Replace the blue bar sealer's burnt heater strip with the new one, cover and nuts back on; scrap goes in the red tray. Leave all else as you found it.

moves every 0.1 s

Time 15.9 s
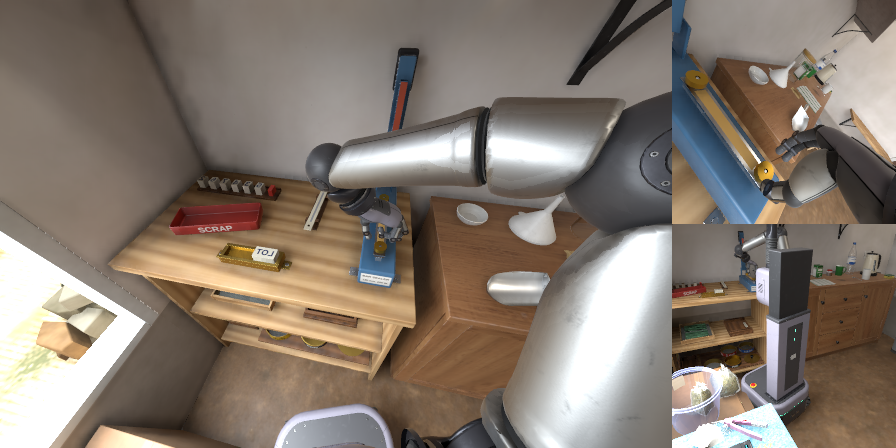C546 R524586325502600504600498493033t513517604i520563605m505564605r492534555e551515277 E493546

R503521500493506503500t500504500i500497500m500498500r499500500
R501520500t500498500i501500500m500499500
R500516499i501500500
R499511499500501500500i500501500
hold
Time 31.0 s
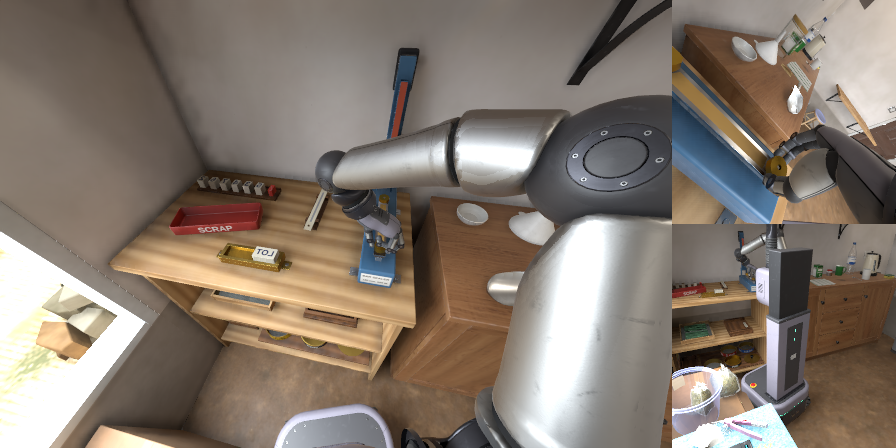C546 R525593325500600500598500479021t514523604i520557605m505557605r491534554e549517280 E493546

R500499499500433500500r500500498e536493478
R500499499500428500500t500514497i499493499m500492498r500500498
R500499499500426500500t500516495r500500498e555504475
R499499499500426500500r500500498e564514475
R499499499500426500500r500500498e578536482
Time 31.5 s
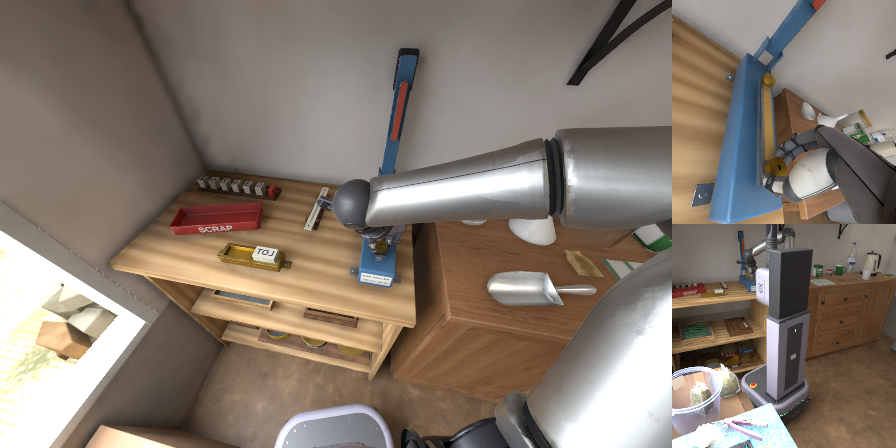C546 R525592325500600499572501570021t514522604i519555605m505556605r491534551e567517271 E493546

R499500499500426500500t499517495i500494498r500501498e586559487
R500500500501426500500e582572486
R500500500501427500500t498512497i500495499m501495498r500501498
R500499500501428500500m501494498
R499499500501430500500t498515496i499494499r500501499e534552486
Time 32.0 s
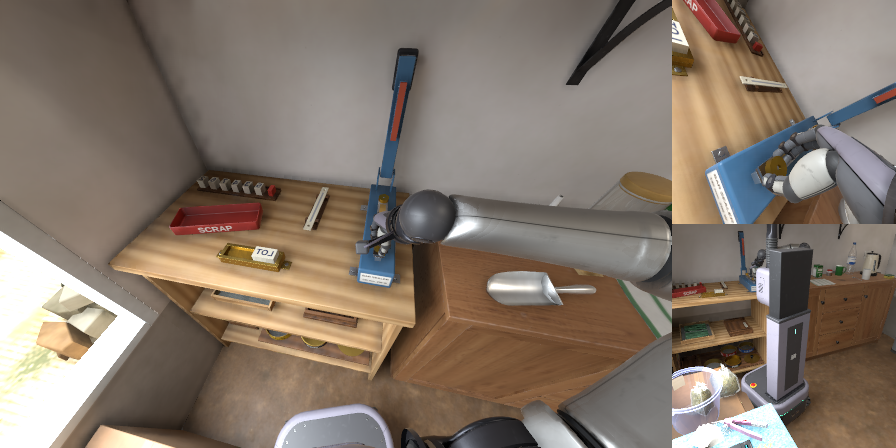C546 R525592324501600499477501597021t514523604i520556605m505557605r491535548e596541265 E493546

R500500501501432501500t499516495i499493498m500492497r500501499
R500500501501432501500
R500500501501436501500t500509498i500497499m500495499
R499499501501443501500t500501500i500499500m500499500r500499500
R499499501501462501500t500499500i500502500m500502500
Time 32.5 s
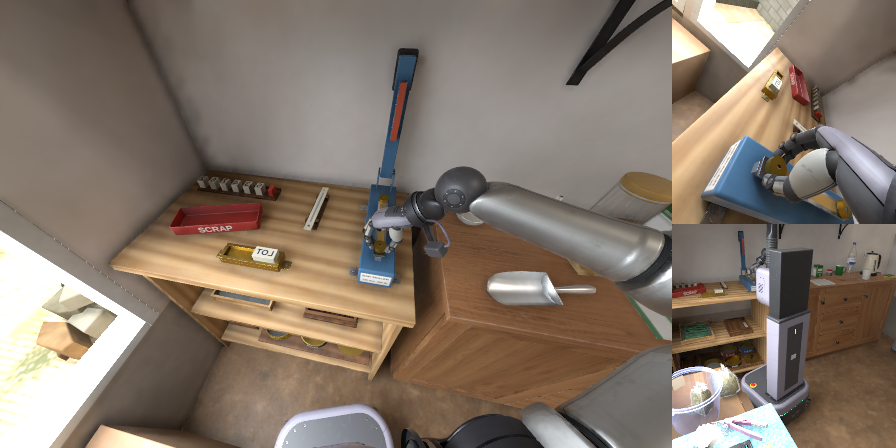C546 R525592324500600500409500541022t514522605i520556605m506557606r491536547e600551266 E493546

R499500501501491500500t499497500i500503500m500503500
R499500500500521500500t499497500i500504500m500504500e504503493
R499500500500544499500t498496500i500505500m500504500r500500502
R498499499500558500500r500499505
R498499499500564500500r500499506
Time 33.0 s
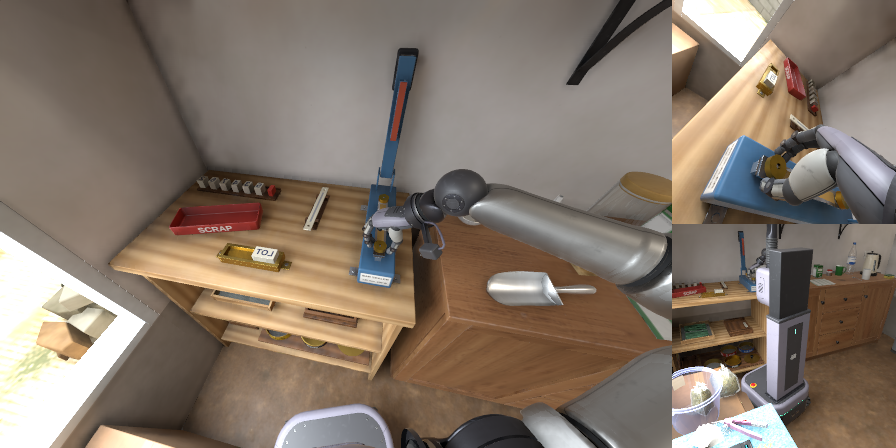C546 R525593325501600500421501562032t513517605i520562605m506562605r491535549e601551264 E493546

R498499499501567501500e490479503
R498499500501569501500r500500504e480470514
R499498501502572501500
R499498502502574500500
R499498502502574500500e442450530
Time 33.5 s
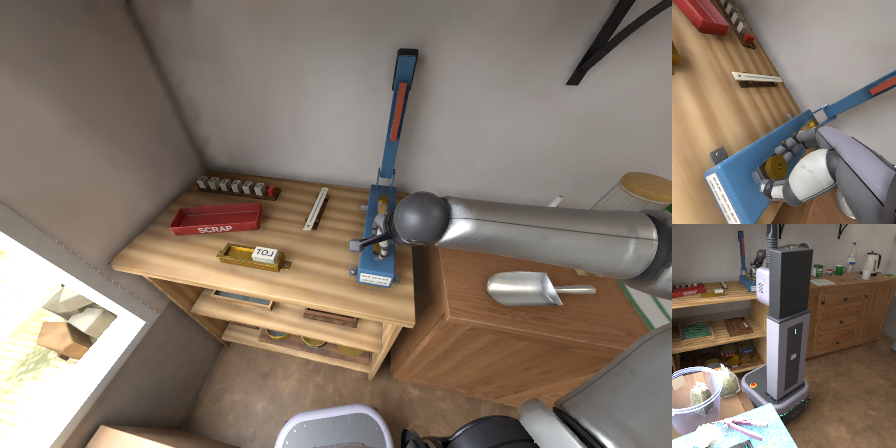C546 R525593324500600499506501600033t513516605i520562605m506562605r491534555e591537269 E493546

R499498501502574500500
R499499500501574500500
R499499500501574500500
R498499499501574499500
R498499499500574499500e441485516
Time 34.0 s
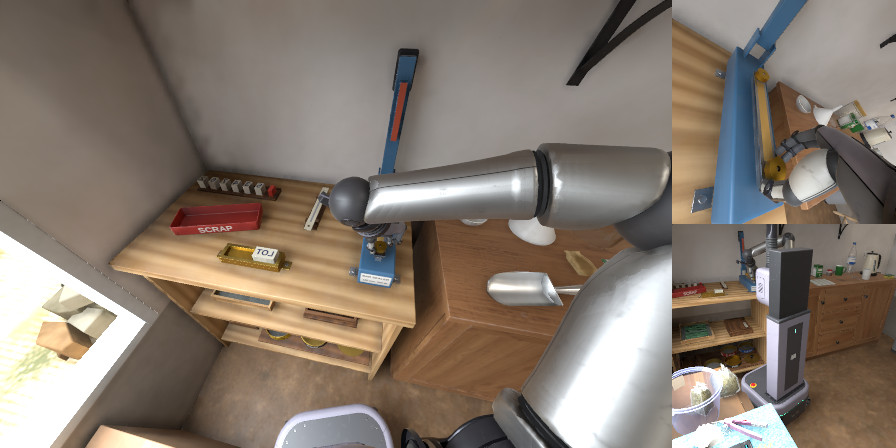C546 R526593325500600499589501545033t513516605i520562605m506562605r491534555e567523280 E493546

R498500499500572499500t500505500i500496500m499495500e438483507
R498499499500564499500t500506500i500495500e441483499
R498498499501552499500t500506500i500495500m500495500e449485495
R498498500501533500500t500505500i500495500m500496500
Rt501505499i500499500m500498499
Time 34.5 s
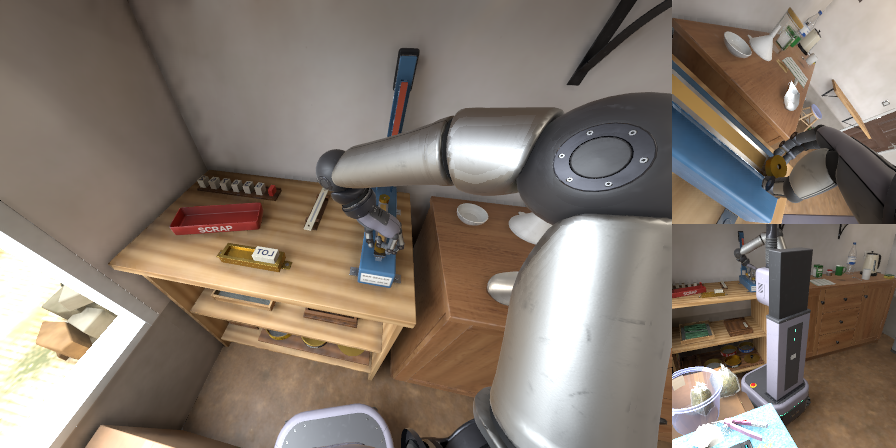C546 R525593325501600499593499464024t512521605i520558605m505558606r491534555e545517281 E493546

Rt501510497i499496499m500494498r500500498
Rt502516495i499493498m500491496
R499499499r500500497
Rt502516495i499492498m499489496
Rr500500498
Rr500500498
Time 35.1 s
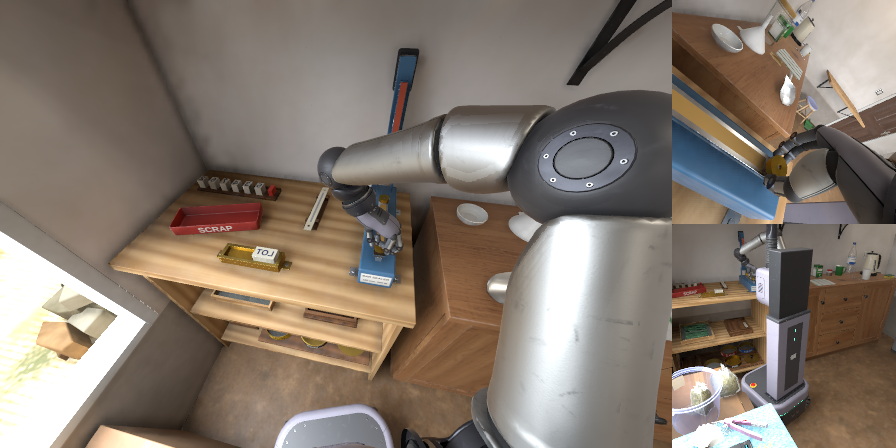C546 R525593325500600499591500459020t512523604i520556605m505557605r491534551e544517281 E493546

R500498499r500500498
hold
Rr500501498
R499498499
hold
Rm500491497r500501498
hold
R499498499500494500500
R499498499500481500500
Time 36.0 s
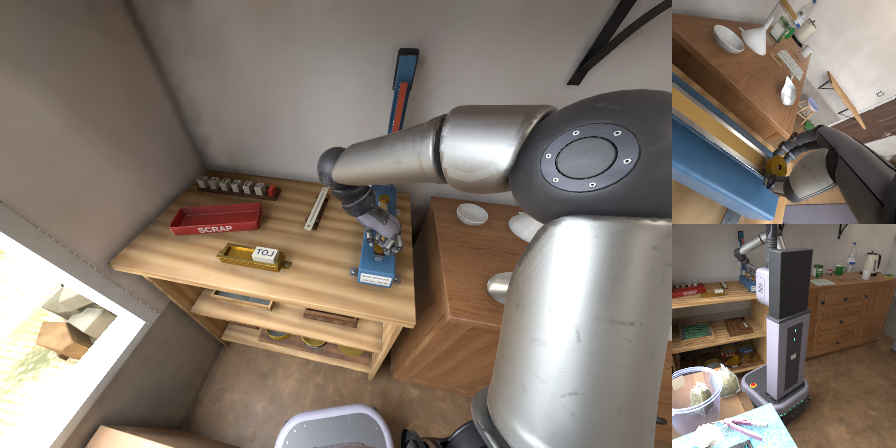C546 R525593324500600499593500462020t513523604i520556605m505557605r491536547e544517280 E493546

R500498499501464500500
R500498499501447500500e519488480
R500498499500435500500
R500498499500429500500e541493474
R499498499500427500500
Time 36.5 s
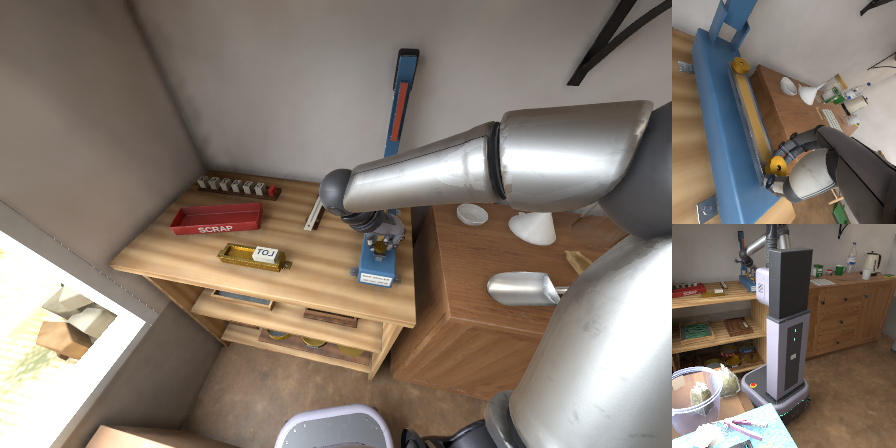C546 R526593325500600499592500539021t514522604i520556605m505556605r491536547e552513273 E493546

R499499499500426500500e569514480
R499499499500426500500e588540490
R499499499501426500500t499517495r500501500e598564496
R499499500501427500500e592577493
R499498500501427500500
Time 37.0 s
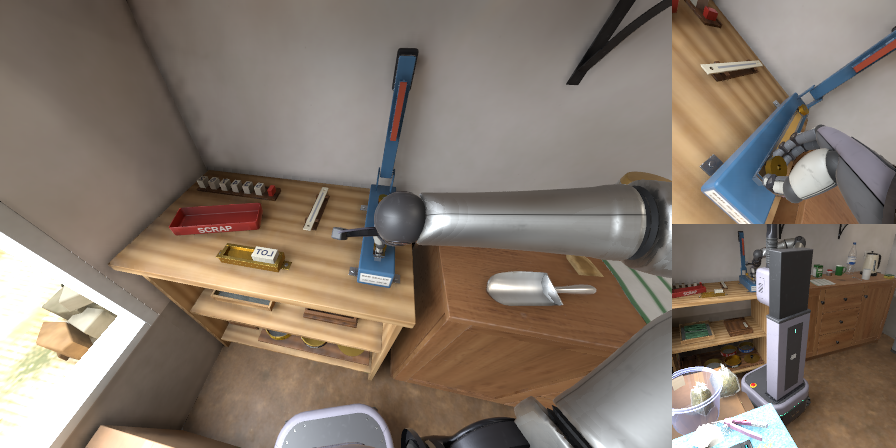C546 R525593324500600499513501599021t513523604i520556605m505556605r491536547e584528268 E493546

R500498500501428500500
R500499500501429500500e539557484
R500499500501431501500
R500499500501432501500
R499499500501435501500t499512497i499495499m500494498
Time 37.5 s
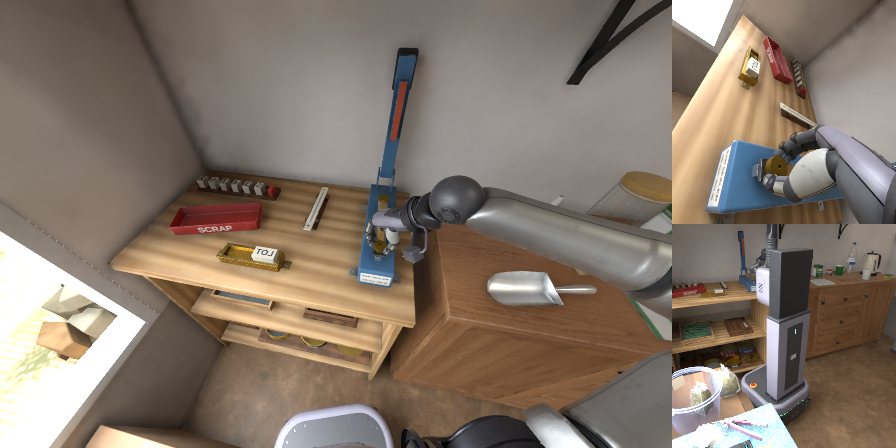C546 R525592324501600498425501566020t513523604i520556605m505556605r491537547e600549263 E493546

R499498500502441501500t500503499i500499499m500498499
R499498500502451501500t500499500i500501500m500501500
R499498500501468501500t500498500i500502500m500502500
R499498500501486501500t499497500i500503500m500504500
R499498500500508500500t499496500i500504500m500505500
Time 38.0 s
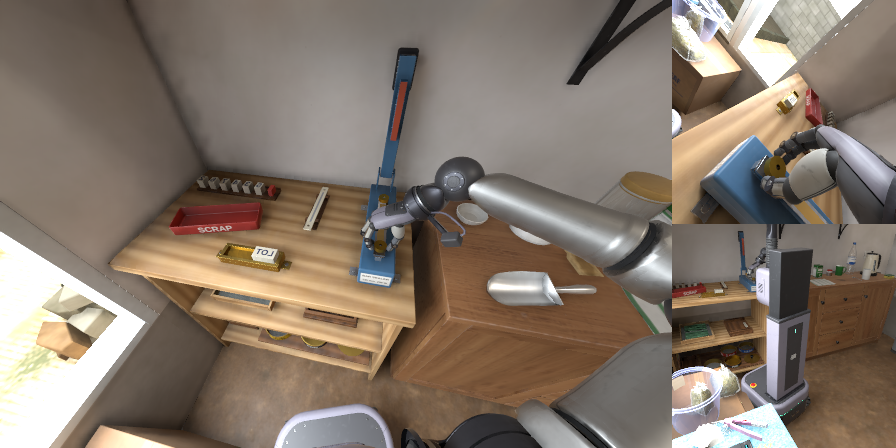C546 R525592324499600500402499521027t513519605i520559605m505559605r491537547e599551268 E493546

R499499499500527500500t499496500i500504500r500499504e507505489
R499499499500544499500
R499499499500556500500t500499500r500499504
R498499499501563500500m501500500r500499504
R498499499501566501500r500499504e493481499
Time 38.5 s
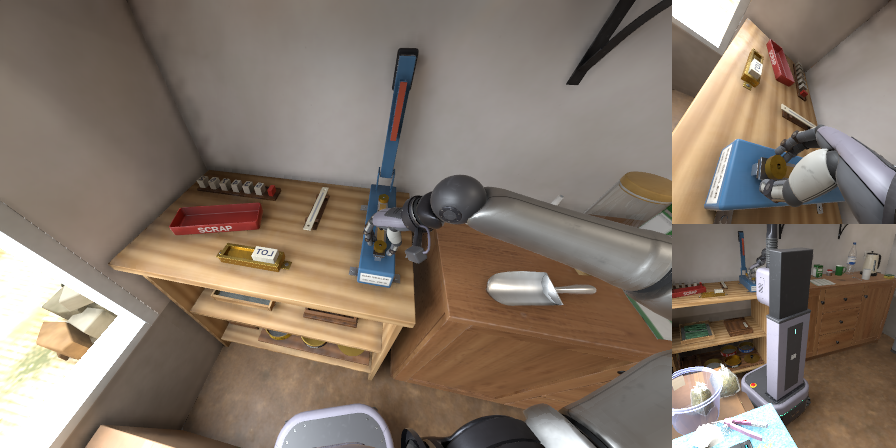C546 R525592324501600499436501577033t513516605i520562605m505562605r491535552e601550263 E493546

R498498500501569501500e483472510
R499498501501571501500r500499502
R499498502502573500500
R498499501502574500500e445449529
R498498501502575500500
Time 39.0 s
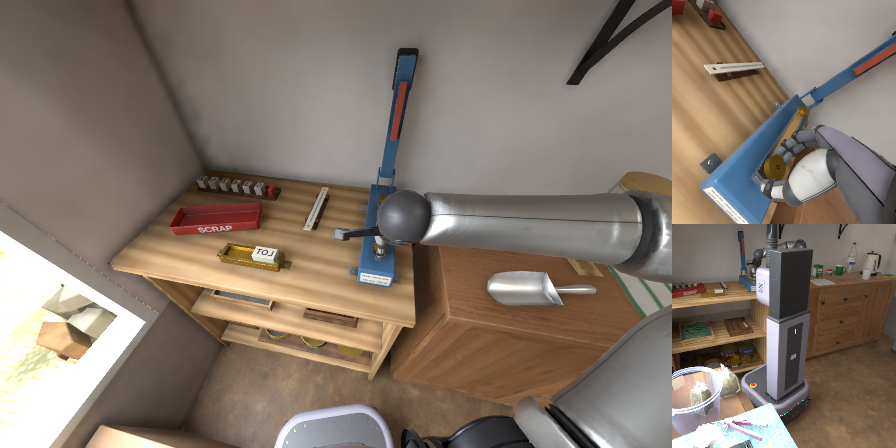C546 R525592324500600499530501595033t513516605i520562605m506562605r491534555e588534270 E493546

R499499500501575500500
R499499500501574500500
R499499499501574499500
R498499499501574499500e442485519
R498499499500573499500t500502500i500499500m500498500e439483510
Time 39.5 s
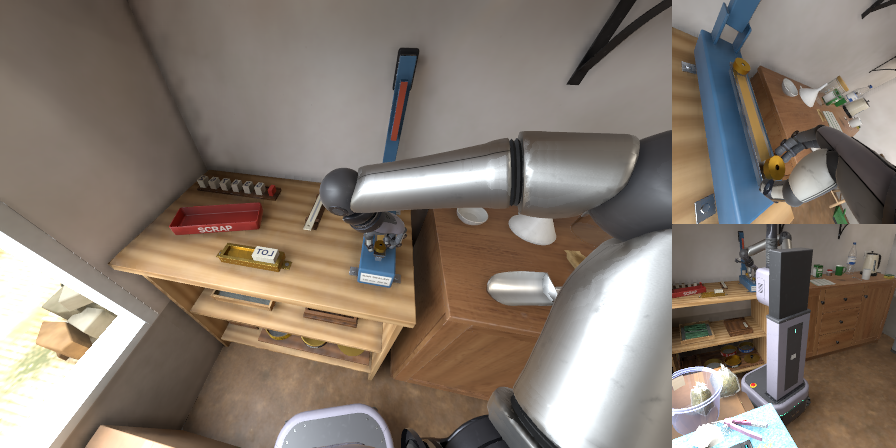C546 R525592324500600499598500521033t513516605i520562605m506562605r491534555e563522280 E493546

R498499500500566499500t500505500i500495500m500495500e443484503
R498498500501556499500t500505500m500495500
R498498500501539500500t500505500i500495500m500495500
Rt500501500i500499500m500499500
R500500499500499500500t500506498i499498499m500496498
